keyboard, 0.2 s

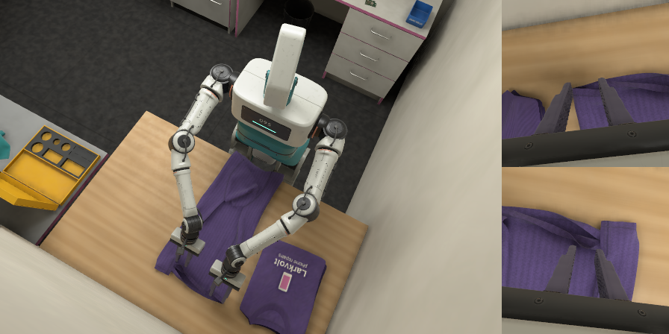R -156 1610 290, -19 92 -35, -88 0 47, 32. L -6 1584 151, -23 87 -43, -88 0 47, 44. Base. Camera 2456, 7 91 41, 100 -8 0

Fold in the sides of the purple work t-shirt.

R> d12 f16 w7 i1 L> d8 w2 i1
